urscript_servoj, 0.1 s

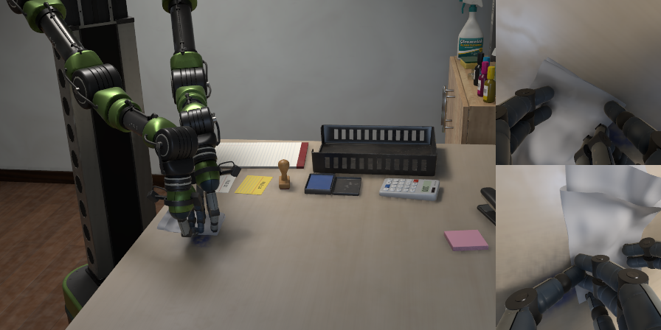R joints -8 48 36 -10 -75 -121, 692 -92 14, -28 37 -89, -61 65 46, 0, tips 0 -1 143, 12 4 146, -12 4 147. L joints -25 33 62 -7 -56 -170, 675 -40 18, 0 0 -100, 96 -27 0, 54, tips 0 36 146, 12 -34 147, -12 -36 147. Torso joints 551. Camera 1964 -700 714, -80 48 -36, 53 84 -6
servoj([-0.1471, 0.8357, 0.6229, -0.1680, -1.3091, -2.1192]) # right
rq_move(255) # right
set_thumb([0.000, -0.001, 0.143]) # right
set_index([0.012, 0.004, 0.146]) # right
set_middle([-0.012, 0.004, 0.147]) # right
servoj([-0.4279, 0.5758, 1.0812, -0.1149, -0.9713, -2.9592]) # left
rq_move(146) # left
set_thumb([0.000, 0.036, 0.146]) # left
set_index([0.012, -0.034, 0.147]) # left
set_middle([-0.012, -0.036, 0.147]) # left
set_torso([0.551])

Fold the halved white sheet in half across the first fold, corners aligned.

servoj([-0.1514, 0.8324, 0.6073, -0.1722, -1.2936, -2.1073]) # right
set_thumb([0.000, 0.006, 0.140]) # right
set_index([0.012, -0.007, 0.142]) # right
set_middle([-0.012, -0.006, 0.142]) # right
servoj([-0.4228, 0.5471, 1.1935, -0.1028, -1.0554, -2.9778]) # left
rq_move(136) # left
set_thumb([0.000, 0.039, 0.146]) # left
set_index([0.012, -0.035, 0.148]) # left
set_middle([-0.012, -0.039, 0.148]) # left
set_torso([0.550])
